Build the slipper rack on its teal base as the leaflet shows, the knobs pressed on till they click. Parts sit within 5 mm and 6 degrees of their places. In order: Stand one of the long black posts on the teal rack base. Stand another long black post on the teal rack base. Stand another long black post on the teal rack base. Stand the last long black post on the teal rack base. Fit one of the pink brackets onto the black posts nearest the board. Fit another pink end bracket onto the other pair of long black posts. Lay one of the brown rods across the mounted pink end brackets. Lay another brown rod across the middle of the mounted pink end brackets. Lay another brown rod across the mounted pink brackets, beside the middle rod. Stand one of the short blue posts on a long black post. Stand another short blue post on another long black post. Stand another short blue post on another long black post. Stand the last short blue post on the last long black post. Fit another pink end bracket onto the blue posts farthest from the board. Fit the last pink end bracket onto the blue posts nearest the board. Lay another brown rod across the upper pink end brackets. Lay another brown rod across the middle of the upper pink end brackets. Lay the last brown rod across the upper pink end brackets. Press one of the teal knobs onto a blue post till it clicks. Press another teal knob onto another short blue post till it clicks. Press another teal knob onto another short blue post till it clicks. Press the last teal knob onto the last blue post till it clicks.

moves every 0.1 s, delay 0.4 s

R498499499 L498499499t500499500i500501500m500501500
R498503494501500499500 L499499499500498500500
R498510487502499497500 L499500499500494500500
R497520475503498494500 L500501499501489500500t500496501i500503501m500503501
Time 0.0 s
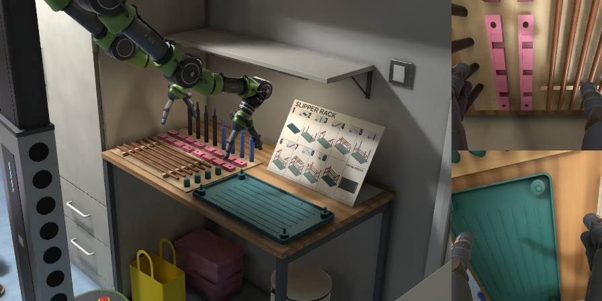C523 R510714757500600500580500560126t500425646i512574647m488574647e458627719 L444714845500600500420500441126t500575645i512426647m488426647e392628807

R495528463504497492500 L500503498501483499500t500489504i500509503m500509503
R491533452504497491500 L500503498502479499500t500497501i500503501m500503501
R487534443504497491500 L500504497502477499500t500484504i500512503m500512503
R482531439504497492500 L499503497502475499500t500502497i500499498m500499498
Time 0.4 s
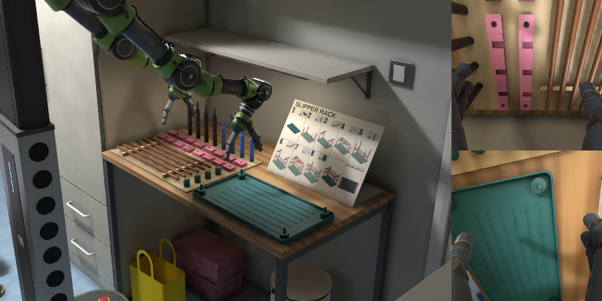C523 R510716754502600502580497560126t500425646i512574647m488574647e456631716 L444714845500600500423500437126t500573646i512427647m488427647e392627808

R477527436503497494500 L499503497501475498500t500502497i500500498m500500498
R473522436502498496500 L498502497501474498500t500505496i500498497m500498497
R469518435501499497500 L498501496501474498500t500499499i500502499m500502499
R466514436 L496500495501474498500t500496500i500504500m500504500
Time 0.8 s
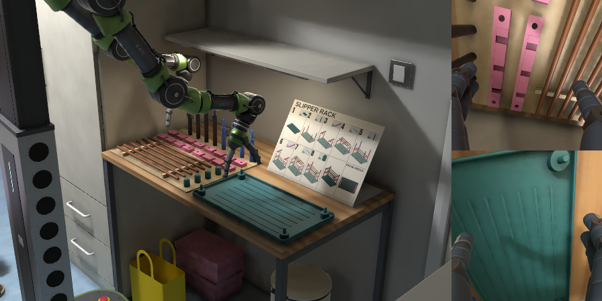C523 R507727738511599506577487562126t500425646i512574647m488574647e443643702 L445716845500600502439502421108t500562649i512437649m488437649e391629808

R464511437 L495499494501475498500t500494501i500504501m500504501
R462509438499501501500 L493497493501475497500t500482502i500513502m500513502
R460507439498501502500 L492494492501475497500t500497500i500503500m500503500
R458505440498501503500 L490492491501474497500t500498499i500502499m500502499
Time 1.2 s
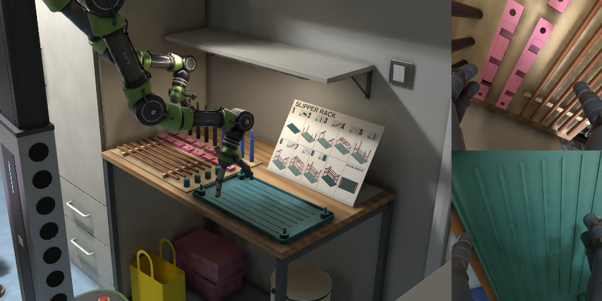C523 R499733718515599509575483563126t500425646i512574647m488574647e428651690 L444716844501600504464504407112t500565646i512436647m488436647e386633806

R457504441498501503500 L488490490500474497500t500500498i500501498m500501498
R455503442498502504500 L486489488500474497500t500498499i500508499m500508499
R454502444498502504500 L484487487500474497500t500495500i500504500m500504500
R453501444497502504500 L483485486500475497500t500495500i500505500m500505500
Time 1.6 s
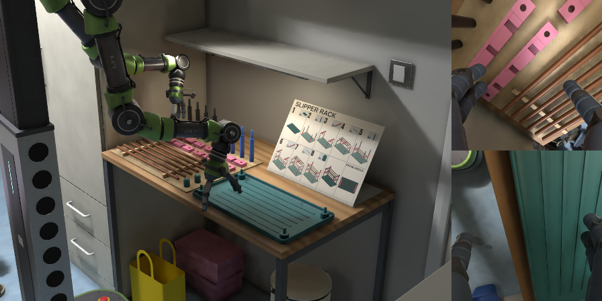C523 R487736699513599508576485563126t500425646i512574647m488574647e413654682 L442715842503600506490506401097t500557646i512443648m488443648e378639801

R452500445497502505500 L482484485500475497500t500494500i500506500m500506500
R452499446497502505500 L480482484500475497500t500493500
R451498447496502505500 L479481482500474497500t500486500i500511500m500511500
R453498450496502505500 L477479482500474497500t500497500i500504500m500504500
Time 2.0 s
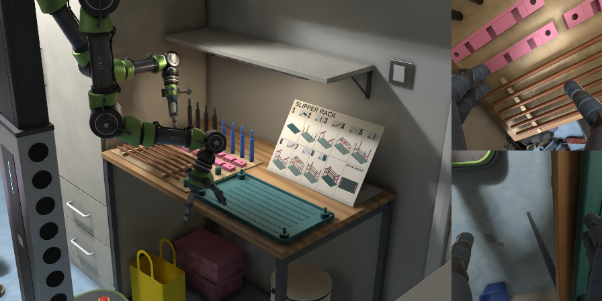C523 R473737681509599506578489562126t500425646i512574647m488574647e400654679 L438711838504600507519506402088t500553646i512448647m488448647e369646794

R456498454496501505500 L476478481499474497500t500495500i500506500m500506500
R463498461497501504500 L475477480499475496500t500495500i500511500m500511500
R471498470498501503500 L475477480499475496500t500492500i500512500m500512500
R481498481498501502500 L476478480499476497500t500488500i500512500m500512500
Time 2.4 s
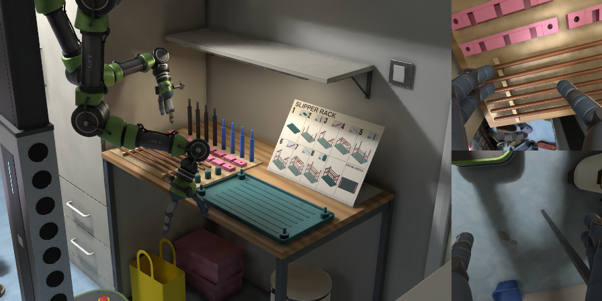C523 R459737664504600503579495560126t500425646i512574647m488574647e388653681 L432706833505600508545505411068t500542646i512457647m488457647e358651786

R490499489 L477479481499478497500t500489498i500507499m500507499
L481482484499481497500t500478494i500515496m500515496
R498500498 L485486488500486498500t500499500i500501500m500501500
L489491492500490499500t500488497i500510498m500510498
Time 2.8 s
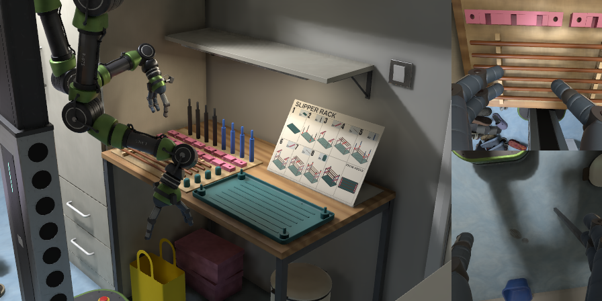C523 R449736654501600501580499560126t500425646i512574647m488574647e384652685 L425699827506599509567502426051t500535646i512468647m488468647e348654776

Lt500507503i500496502m500496502
hold
hold
L499499499
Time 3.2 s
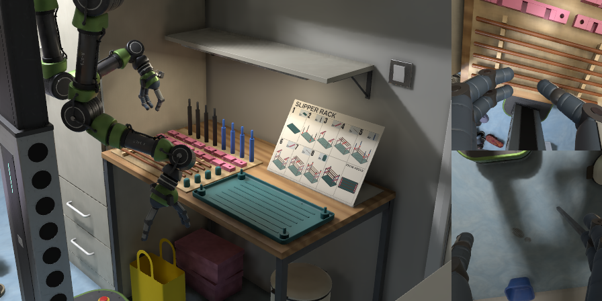C523 R448736653500600500580500559126t500425646i512574647m488574647e383652685 L420694823507599510579500439031t500523644i512476645m488476645e341654769

hold
hold
hold
hold
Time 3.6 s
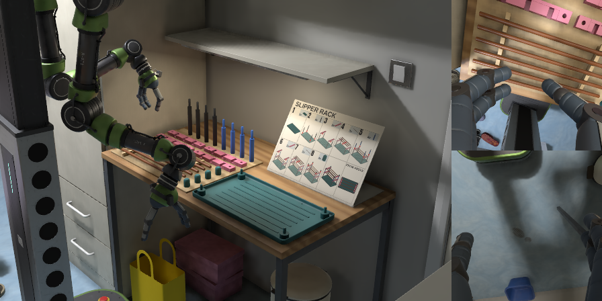C523 R448736653500600500580500559126t500425646i512574647m488574647e383652685 L419694823507599510581500441038t500528645i512473646m488473646e340654769

R499499499 L498499499
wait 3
B500499500
B503494498
B508484494
B514472490
B519462487
B524454484
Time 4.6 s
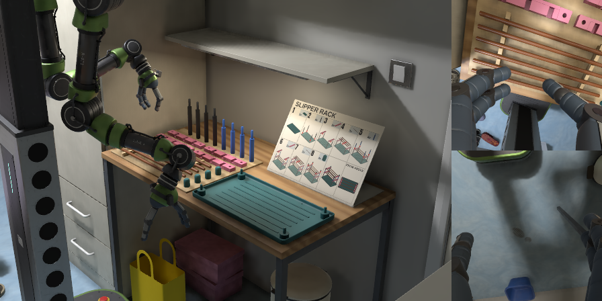C523 R448736652500600500580500559126t500425646i512574647m488574647e384652685 L419694823507599510581500441038t500528645i512473646m488473646e341654768

B527447481
L502500499500500500500 B529442479
B529440479
B529441479
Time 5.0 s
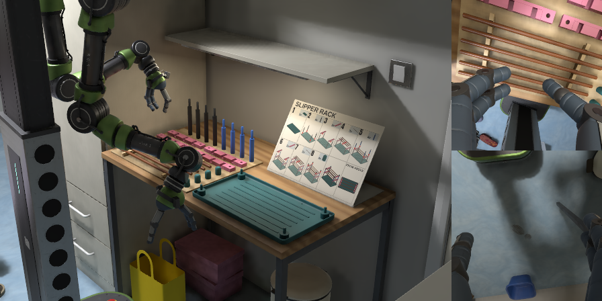C523 R457735643501600500582500557126t500425646i512574647m488574647e398652677 L434693814508599509579500438038t500528645i512473646m488473646e357654761

B528443479
B526447481
B523453483
B519462486
